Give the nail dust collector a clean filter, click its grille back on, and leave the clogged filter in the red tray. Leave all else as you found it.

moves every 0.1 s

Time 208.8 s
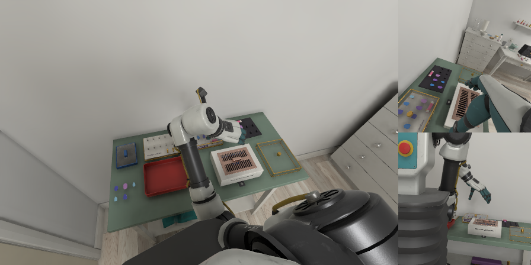C550 R524626353496595532599500514096t515488623i521606624m504606625r487607622l472604602e514628272

R499498499
B499503499
B497511496
B495522492
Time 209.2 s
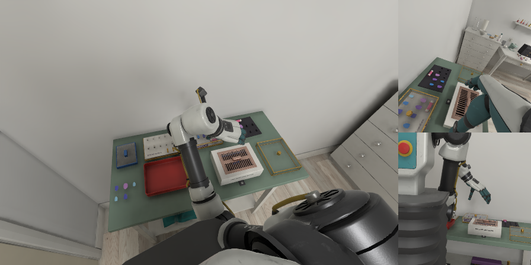C550 R523626353495595532599500514096t515488623i521606624m504606625r487607622l472604602e512628271

B492532487
R496497496 B490541484
B488549481
B487554480
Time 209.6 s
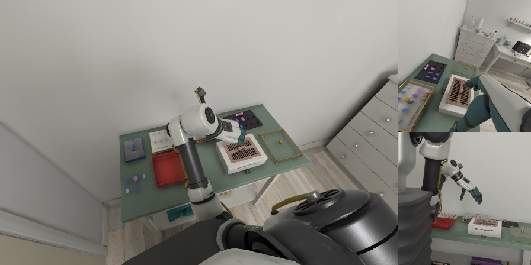C550 R523626353495595532599500514096t515488623i521606624m504606625r487607622l472604602e514628273

B487554479
B487554479
B488550480
B489544483
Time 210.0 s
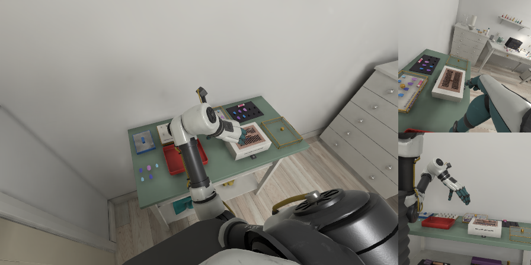C550 R524626353495595532599500514096t515488623i521606624m504606625r487607622l472604602e516629274

B491537486
B493527490
B496516494
hold
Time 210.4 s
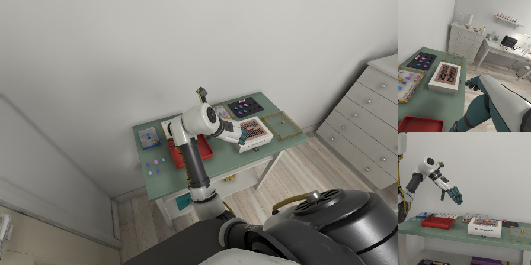C550 R524626354496595532599500514096t515488623i521606624m504606625r487607622l472604602e516629273

hold
hold
hold
hold
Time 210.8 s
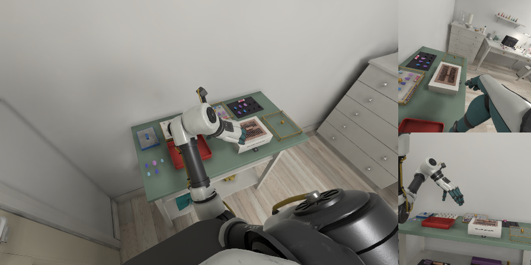C550 R524626353495595532599500514096t515488623i521606624m504606625r487607622l472604602e513629271

hold
hold
hold
hold
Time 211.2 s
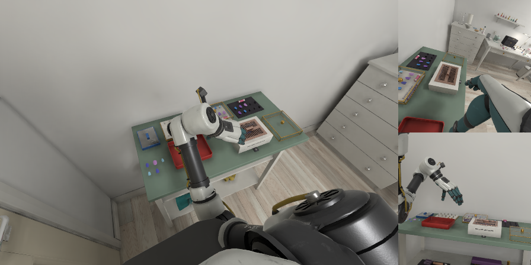C550 R524626353495595532599500514096t515488623i521606624m504606625r487607622l472604602e514628272

hold
Ri501500500r500495501
Rm501500500r500472499l501485506
Ri502500500m502500500r501440477l505454502
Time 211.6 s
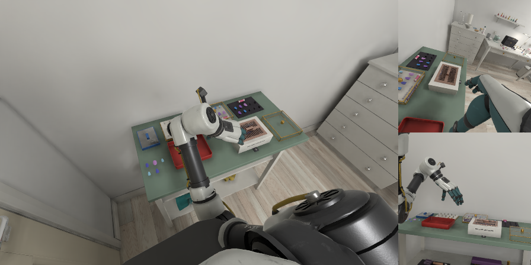C550 R524626353495595532599500514096t515488623i522605624m504606625r487588622l473595606e514628272

Rr502441452l507437477
Rr505466447l506453454
Rr503492468l504481457
Rr500500492l500499479
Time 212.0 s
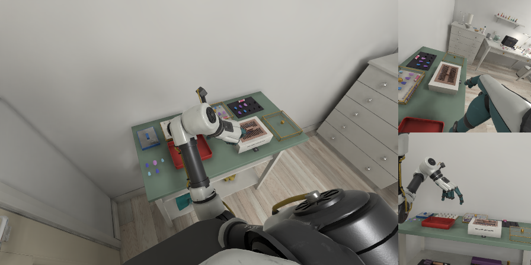C550 R524626353495595532599500514096t515488623i523606624m506606625r491540568l478538563e514628272

Rr500500498l501500496
R500499501500498500500t500509501i501488501m500491500r499501498l501501498
R502501507498494500500t500512501i501485501m500488500
R505503513497489499500t500513501i500487500m500488500l500501498
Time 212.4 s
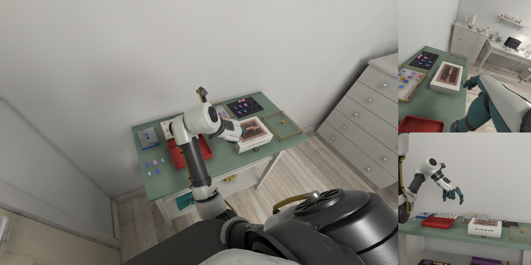C550 R524627355494595530598500519082t515498624i524592625m506597625r490540567l479539560e515629273

R507505519496484499500t500512500i500489500m500488500
R508506521495481498500t500513500i500488500m500488500
R509506522495480498500t500512500i500488500m500488500
R509505521496480498500t500512500i500489500m501488500
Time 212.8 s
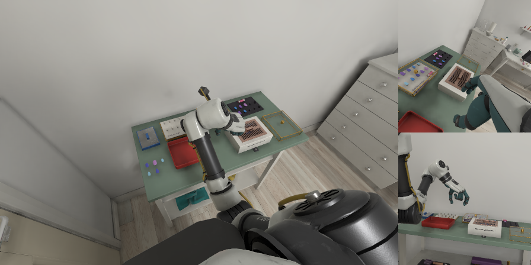C550 R528630364489597521590500544053t515512624i524579625m506582625r490540566l479539560e526629279

R509505520496481498500t500510500i500495500m501489500
R509505520497481497500t500503500i500496500m500495500
R509505519497480497500t500502500m500496500
R510505518497480497500t500501500i500498500
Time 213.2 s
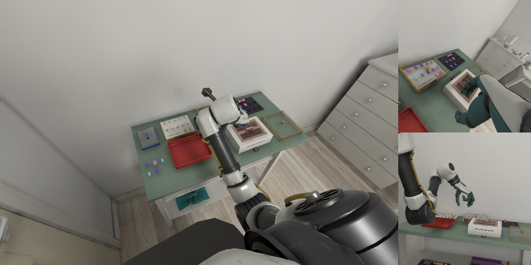C550 R531633371488598514576500565041t515518624i524574625m506574625r490540566l479539560e539628284

R511504517497480497500t501515498i499492499m500492498r500500498l500500498
R512504516498481497500t500504500i500498500m500498500r500500499l500500499
R512503514499480497500t500499500i500501500m500501500
R512503513499480497500m500504501r500500501l500500501
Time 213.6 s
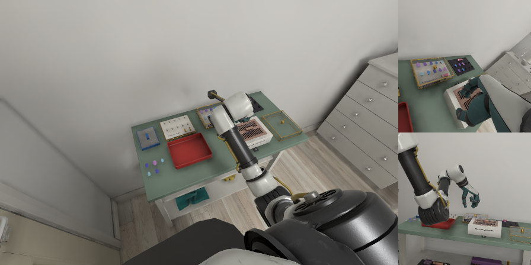C550 R537635378490599506552500586033t515523624i524571625m506571625r490540565l478539559e553625287

R513502512499480498500
R514503511499480498500i500501500
R515502510499480498500
R515502509500480498500
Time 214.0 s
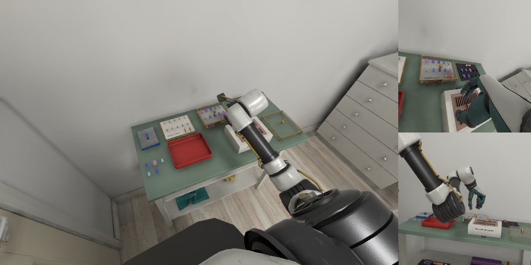C550 R542637382492600502529501596037t515521624i524573625m506573625r490540566l478539560e569619289

R515501508500481498500
R515501507500480498500
R516500506501480499500
R517500505501480499500
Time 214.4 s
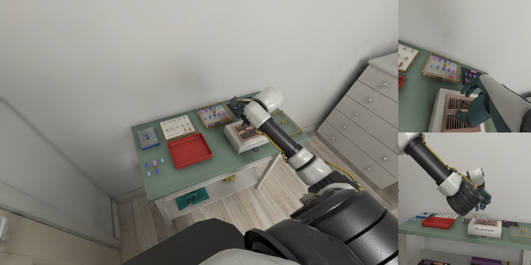C550 R550638386495600500497500600037t515521624i524573625m506573625r490540566l478539560e585608290

R518500504500480499500
R517500503500480499500
R518504502500480499500
R515509502501483500500
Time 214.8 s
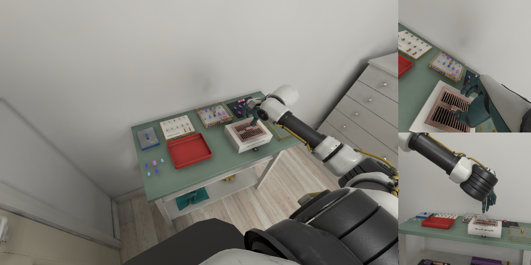C550 R557640387497600498469500595037t515521624i524573625m506573625r490540566l478539560e597594290

R510517501501489500500
R504520500500495500500
R500513500
R499503500
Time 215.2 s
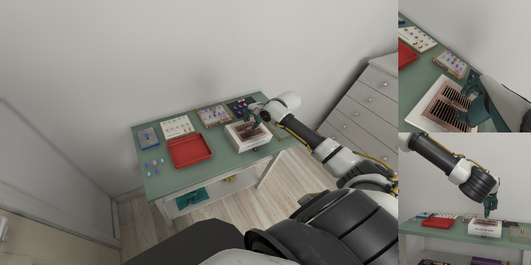C550 R559646388497600498462500593037t515521624i524573625m506573625r490540566l478539560e597595290

hold
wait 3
R499497499
hold
R499497499
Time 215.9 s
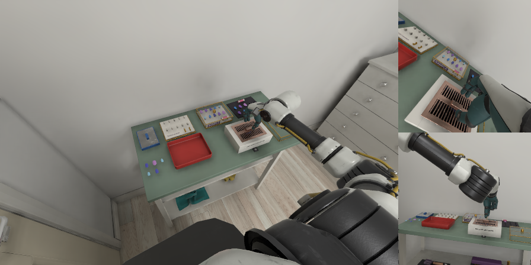C550 R559646388497600499462500593037t515521624i524573625m506573625r490540566l478539560e597595290

hold
R499498499
R499499499t500503500i500497500m500496500
R499505498t500505500i500495500m500495500
R500513498500499500500m500495500
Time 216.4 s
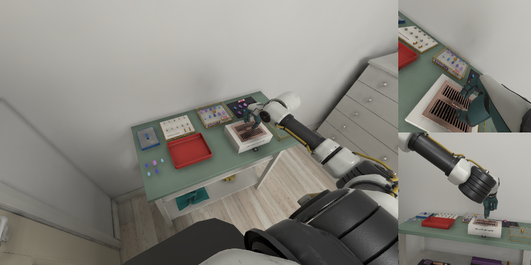C550 R559646387497600499462500593032t515523624i524570625m506570625r490540566l478539560e597595290

R500517498t500504500i500495500m500495500
R500516498t500504500i500495500m500495500
R499510498i500495500m500495500
R499503499501499500500t500504500i500495500m500495500
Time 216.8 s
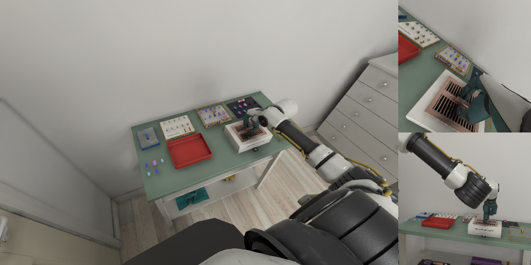C550 R559653387497600499461500592020t515528624i524563625m506563625r490540566l478539560e594600288

Rt500504500i500495500m500495500
Rt500504500i500495500m500495500
Rt500504500i500495500m500495500
Rt500504500i500495500m500495500
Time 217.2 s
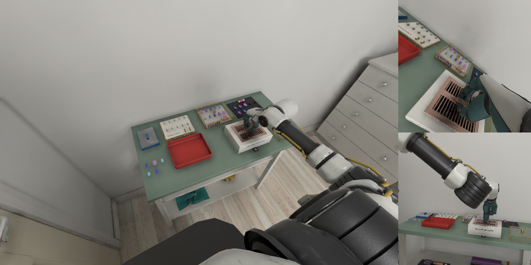C550 R559653387496600499461499592010t516533624i524558626m506559626r490540566l478539560e594600288

Rt499504500i500500499m500499500
Rt500505498i499496498m500496498
Rt503529487i497484493m499485492r500500498l501500498
Rt507547470i494473487m498474484r500500497
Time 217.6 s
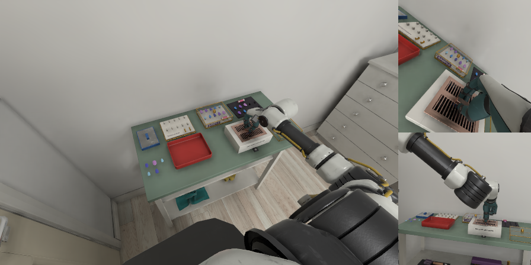C550 R559653387496600499461499592006t516536624i524557625m507557625r490540565l479539559e594600288

Rt509552459i493468482m497470479l501500497
Rt509552460m497471480r500500497
Rr500500497l501500497
hold
Rm498470480r500500497l500501498
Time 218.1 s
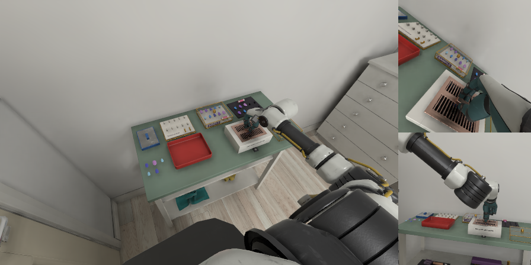C550 R559653387496600499461499592005t515537623i524557625m506557625r490540561l479539555e594600288

R500497499l500500498
R500494499
R500492499t510551460i493468482r500501497l500501498
R499489499
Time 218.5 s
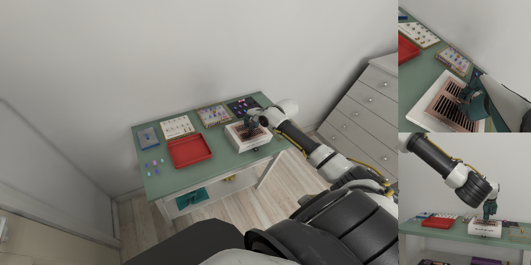C550 R559653387496600499461500592005t515537623i524557625m506557625r490540559l479540553e595599288

R499485499500500499500
R499481499i493468481m498470479r500501499l500501499
R496484497500504500500
R492485497500510500500
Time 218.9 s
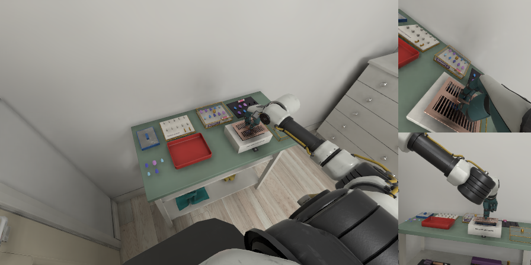C550 R559648387497600499463500593004t515537623i524557626m506556625r490542557l478542551e597596289

R487488496500515500500r499501499
R484494495500518500500
R482497495500520500500
R482498495500520500500
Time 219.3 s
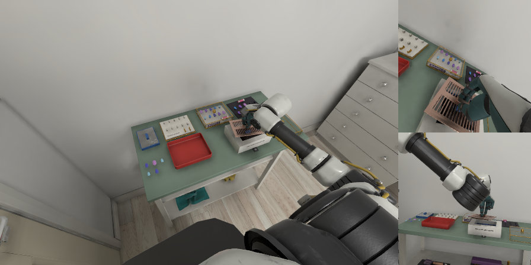C550 R553645385496600500486500599004t515537623i524557626m506556625r490542556l478542551e591604287

R483498495500520500500
R483499494500520499500
R483499494500520499500
R483499494500520500500
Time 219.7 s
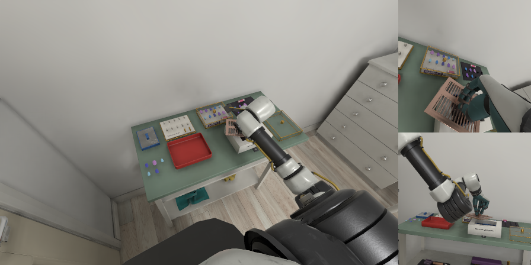C550 R547645383497600501514500599004t515537623i524557626m506556625r489542556l478542551e576617286

R483499494500520500500
R483499495500520499500
R483499495500520499500
R483498494500520499500
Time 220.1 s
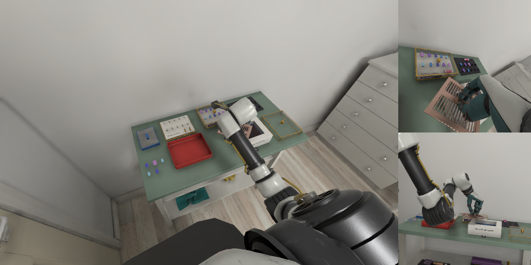C550 R540645381497600502542500591004t515537623i524557626m506556625r489542556l478542551e557625286

R483498494500520500500
R483498494500520500500
R484498495500520499500
R484499494500519499500
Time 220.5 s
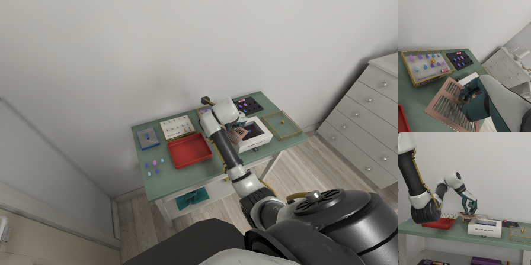C550 R534645379498600503566499575004t515537623i524557626m506556625r489542556l478542551e541627287

R483499494500520500500
R483499494500520500500
R483498495500520500500
R484499494500519499500
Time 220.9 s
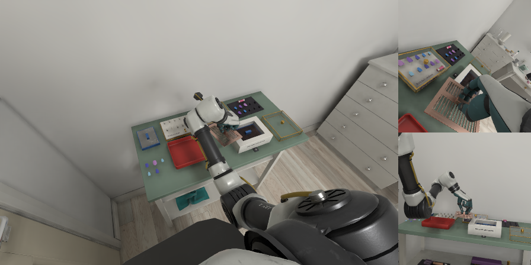C550 R528645378499600503583499556004t515537623i524557626m506556625r489542556l478542551e528625290

R488505495500515500500
R492512496500510500500
R497511498500505500500
hold
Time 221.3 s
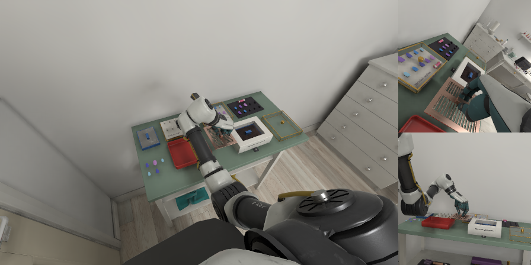C550 R524650376500600503592499539004t515537623i524557626m506556625r489542556l478542551e523624290

R499499499
hold
hold
hold
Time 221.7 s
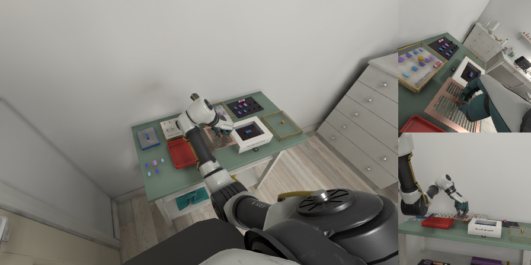C550 R524650376500600503592499539004t515537623i524557626m506556625r489542556l478542551e522624290

R501503499503499499500
R502509499505499498500
R501519498504500498500t509551461r500501500
R500524498
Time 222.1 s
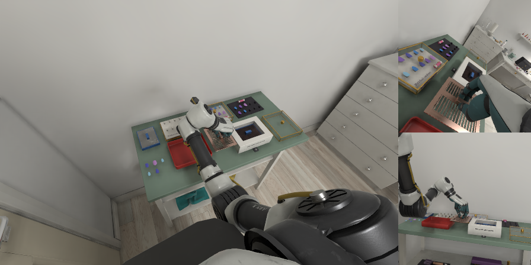C550 R524653376501600508592496540004t515537623i524557626m506556625r489542556l478542551e523625287

R499527498
R499524499
R500518499
R500511499
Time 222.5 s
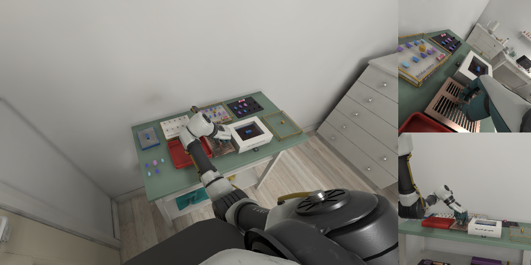C550 R524664376502600508592495539004t515537623i524557626m506556625r490543556l478542551e523626286

R500504499
hold
hold
Rt504530485i496482492m499484491
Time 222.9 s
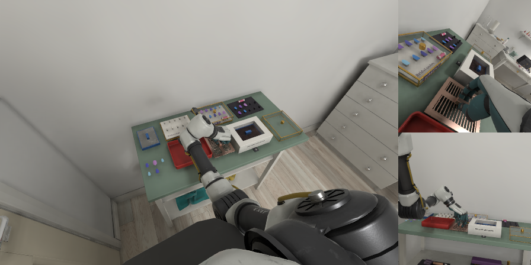C550 R524666377502600508592495539004t515537623i524557626m506556625r490543556l478542551e523626286

R500498499t500501500i500499500m500499500
Rt500498500i501502500m500502500
R500495499t501497500i502504500m501504500
R499483499t501492499i501510499m500510499r500499502l500499501
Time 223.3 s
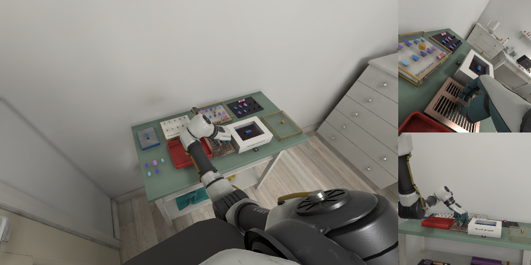C550 R524665376502600508592495539012t515533624i524560626m506560626r490543556l478542551e524626285

R499469499t500480500i500521499m501521499r500500504l500500503
R499464499t500483501i500516500m500517500r500499504l500499504
R500468499t500490501i500509500m500509500r501497504
R500479499m500501500r500498504l501498504
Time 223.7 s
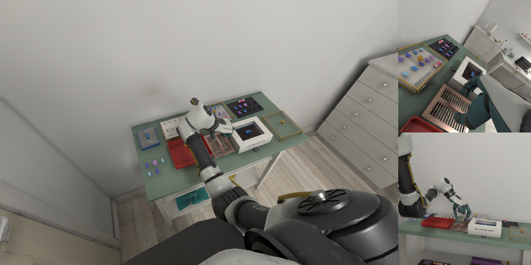C550 R524652376502600508592495539046t515516624i524577625m506577625r490540561l478540555e523626287

Rt500501500r500499505
Rl501499503
hold
Rr500500501l500500501
Rt500497501i499504501m500496498
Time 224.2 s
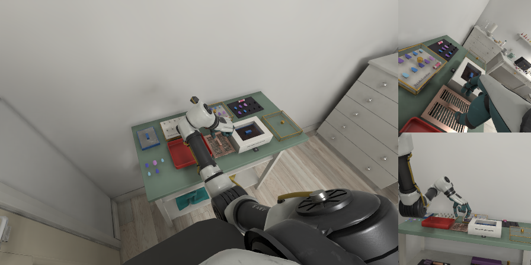C550 R524652376502600508592495539045t515517624i524577625m506577625r490540566l479539559e523625288

Rt500488502i497514502m499480487
Rt500479500i494522500m499472472
Rt500476498i494523497m500473458
Rt500482497i494515496m501487464
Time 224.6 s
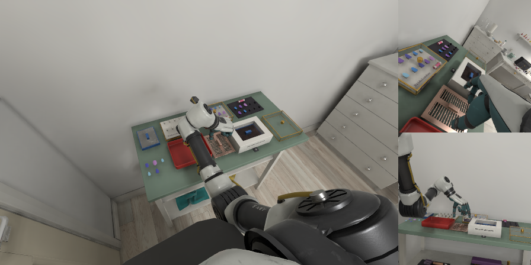C550 R524652376502600508592495539061t515497625i518599626m505548596r490540566l478539559e523625288

Ri497507498m501496483
Rt500497499m501499493
Rm500499497
R500497499500499500500t500505501i500490502
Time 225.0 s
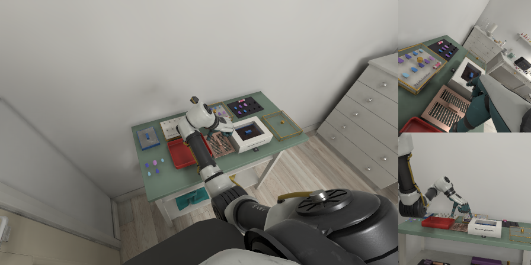C550 R524652376502600508592495539072t515488623i515606624m506543577r490540566l478539559e523625288

R503490500501496501500t500516502i500488502m500500498
R506484501502492501500t500516501i500487501
R511487502503487502500t500512500i500488500
R514494502504484503500t500510500i500489500
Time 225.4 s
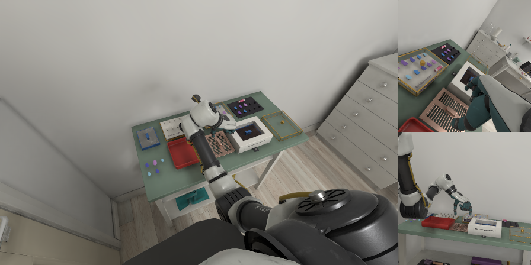C550 R527648377499599510587496549047t515504625i516590626m506543574r490540566l478539559e527626287

R516498502504482503500t500513500i500489500
R516498503504481503500t500513500i500489500
R515498503504481504500t500510500i500490500
R515498503503482504500t501513498i501485498m500500499r500500499
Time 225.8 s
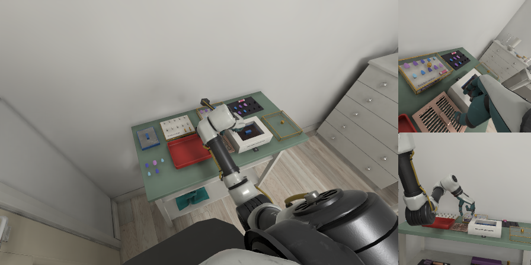C550 R532648379492599514574496567028t515517625i516578626m506543574r490540566l478539559e542629282

R515498504503481504500t500501500i500497500m500501500r500500501
R515498504503481504500t500509498i500489498m500500499r500501500
R515498504503481505500t499497501i499504501m500500501r500500501
R515498504502482505500
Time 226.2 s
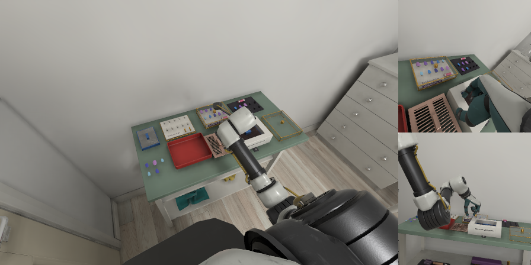C550 R539648381481597514551497586014t515525624i516566625m506543573r490540566l478539559e564625280

R515498504502482505500
R515499504501481505500t500498500
R515499504501481505500
R515499504501482505500
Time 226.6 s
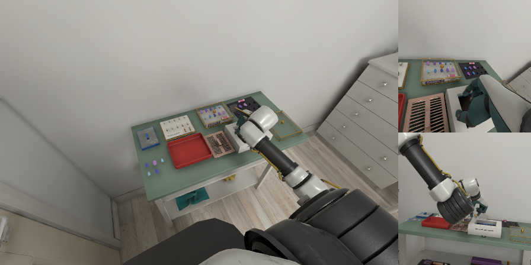C550 R544648382473596510530498596022t515521625i515572626m506543574r490540566l478539559e586612281

R515499504500482505500
R515498505500481505500
R515498505500482506500
R515498506499482506500
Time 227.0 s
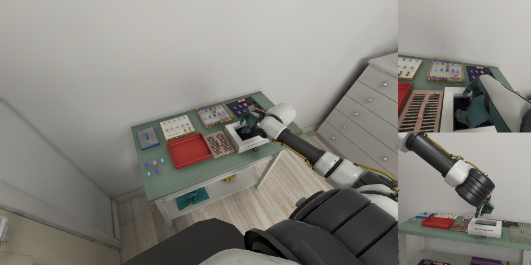C550 R550648384463593501500499600022t515521624i515572626m506543574r490540566l478539559e599596284

R515499506499482505500
R515498506499481505500
R515500505498482505500
R512500505498482505500
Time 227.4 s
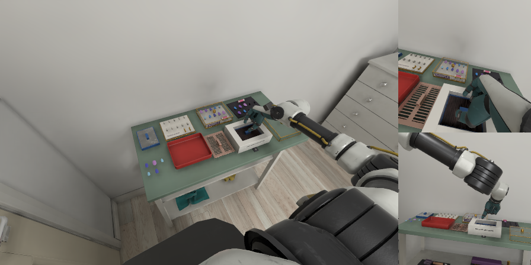C550 R557648387458590489475500597022t515521624i515573626m506543574r490540566l478539559e601588291

R507507502499486504500
R504512501500490502500
R501510499
R499502499500498500500
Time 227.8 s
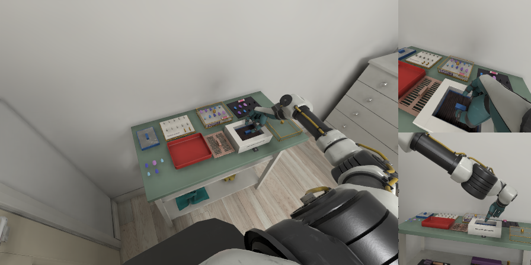C550 R560652387457588482461500592022t515521624i515573626m506543574r490540566l478539559e595593295

hold
hold
R499506499t500506500i500494500
R499513498
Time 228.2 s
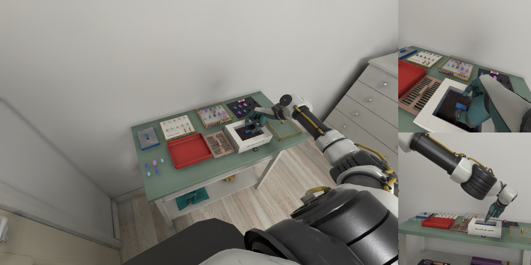C550 R560652387457588482461500592022t515521624i515572626m506543574r490540566l478539559e594594296

R499517498i500494500
R500515499500501500500t500504500i500494500
R499508499t500504500i500494500
Rt500504500i500493500
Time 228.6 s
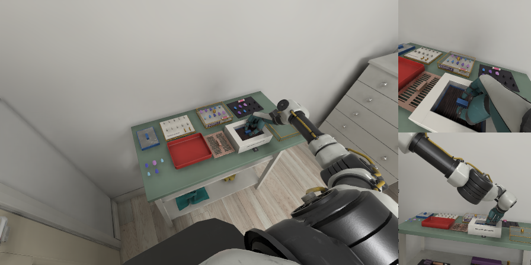C550 R560659387456588482461500592010t515528624i515563626m506543574r490540566l478539559e591598296

Rt500504500i501493500
Rt500504500i501493500
Rt500504500i501493500
Rt500505500i500498499
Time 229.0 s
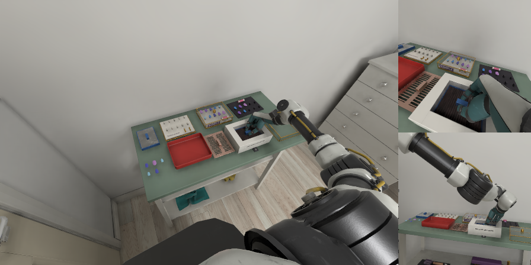C550 R560659387456588482461500592003t515533624i516558627m506543574r490540566l478539559e591598296

Rt500505500i500499499
Rt500505499i501490497m500500499r500500499
R500499498t501510496i503485495m500500497r500500497l501500498
Rt501515494i503481492
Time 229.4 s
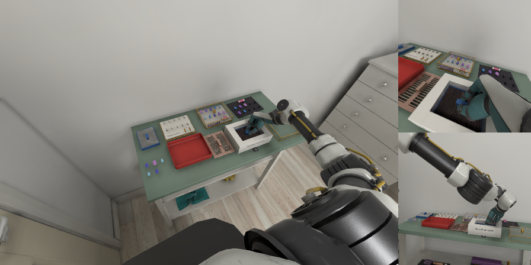C550 R560659387456588482462500592001t515533625i516555627m506544573r490540565l478539559e591598296

Ri503482493m500500497r500500497l501501497
Ri503483493m500500497r500500497
Rt501514495m500500497r500500497l501500498
Rm500500497r500500497l500500498
